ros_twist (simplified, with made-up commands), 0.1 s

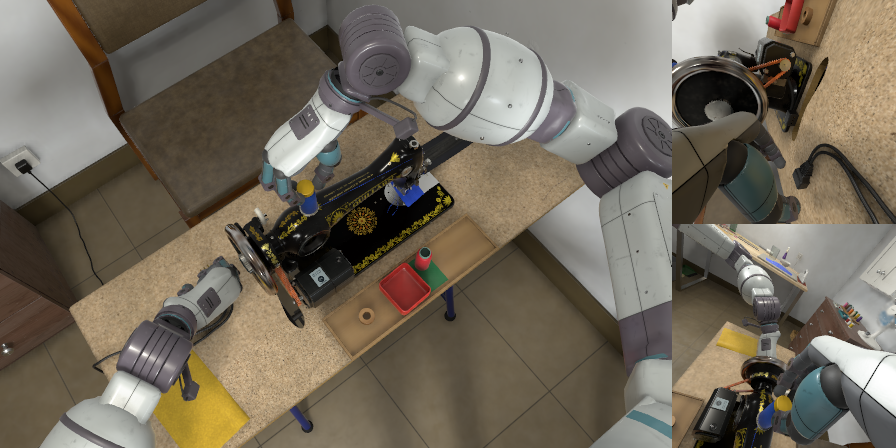R 694 -118 1036, 0 3 -100, 21 98 3, 18, tips 21 37 153, 34 75 154, 9 76 154. L 755 92 815, 67 2 -74, -3 100 1, 28, tips 22 -25 153, 22 -91 154, 8 -54 93. Base. Camera 324 61 1800, 35 -21 -91, -59 -81 -3

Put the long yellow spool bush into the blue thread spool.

right_twist: {linear: {x: 0.000, y: 0.000, z: 0.000}, angular: {x: 0.00, y: 0.00, z: 0.00}}
right_gripper: {position: 0.020}
right_thumb: {thumb_x: -0.005, thumb_y: -0.031, thumb_z: 0.005}
right_index: {index_x: 0.001, index_y: 0.027, index_z: 0.005}
right_middle: {middle_x: 0.000, middle_y: 0.026, middle_z: 0.005}
left_twist: {linear: {x: 0.000, y: 0.000, z: 0.000}, angular: {x: 0.00, y: 0.00, z: 0.00}}
left_gripper: {position: 0.027}
left_thumb: {thumb_x: 0.000, thumb_y: 0.000, thumb_z: 0.000}
left_index: {index_x: 0.000, index_y: 0.000, index_z: 0.000}
left_middle: {middle_x: 0.000, middle_y: 0.000, middle_z: 0.000}
cmd_vel: {linear: {x: 0.000, y: 0.000}, angular: {z: 0.00}}
